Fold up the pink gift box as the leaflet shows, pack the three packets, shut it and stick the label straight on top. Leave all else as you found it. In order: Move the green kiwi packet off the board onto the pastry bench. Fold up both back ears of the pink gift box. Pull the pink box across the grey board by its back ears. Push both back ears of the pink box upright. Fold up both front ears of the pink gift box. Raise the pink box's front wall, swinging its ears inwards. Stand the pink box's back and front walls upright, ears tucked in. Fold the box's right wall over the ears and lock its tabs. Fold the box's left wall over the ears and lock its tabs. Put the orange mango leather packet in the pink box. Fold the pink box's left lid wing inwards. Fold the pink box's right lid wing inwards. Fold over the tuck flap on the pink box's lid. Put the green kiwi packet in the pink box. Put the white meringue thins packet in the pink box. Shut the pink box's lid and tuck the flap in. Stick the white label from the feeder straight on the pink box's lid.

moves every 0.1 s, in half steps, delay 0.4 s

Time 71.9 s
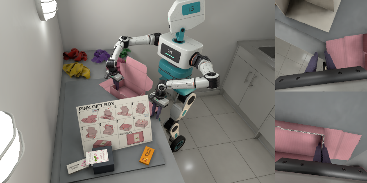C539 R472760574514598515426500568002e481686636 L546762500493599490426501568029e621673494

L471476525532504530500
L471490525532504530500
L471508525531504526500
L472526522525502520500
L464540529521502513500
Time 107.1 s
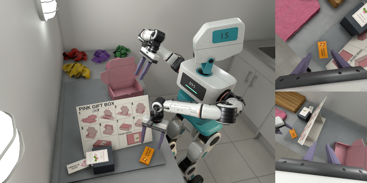C539 R510678502462590477447500585041e521648585 L531735419493598484406500535086e604652403

L493562499
L496560499
L499550501
L499536501
L500516500
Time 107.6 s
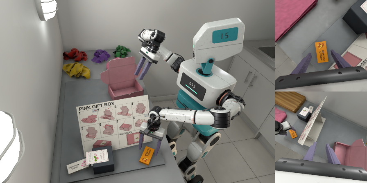C539 R510678502462590477447500585041e522648585 L529751419494598484407500537086e600659403

L500504500
hold
L500500500500500500497
L500500500500500500496
hold
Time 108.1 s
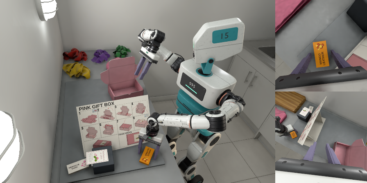C539 R510678502462590477447500585041e522648585 L528761419493598484407500537086e597665403

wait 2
L500500500500500500497
hold
L500500500500500500497
hold
L500500500500500500497
hold
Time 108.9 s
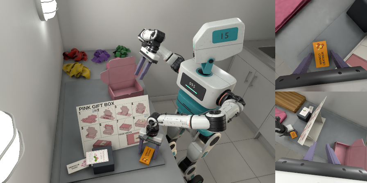C539 R510678502462590477447500585041e522648585 L528761419493598484407500537079e597665403

L500500500500500500497
hold
L500500500500500500497
hold
L500500500500500500497
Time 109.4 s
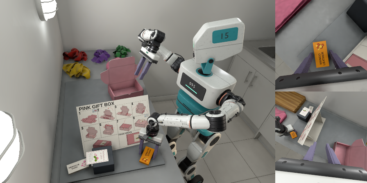C539 R510678502462590477447500585041e522648585 L528761419493598484407500537073e597665403

hold
L500500500500500500497
hold
L500500500500500500497
hold
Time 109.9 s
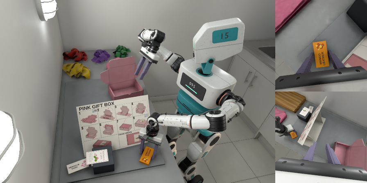C539 R510678502462590477447500585041e522648585 L528761419493598484407500537064e597665403

L500500500500500500497
hold
L500500500500500500497
hold
hold
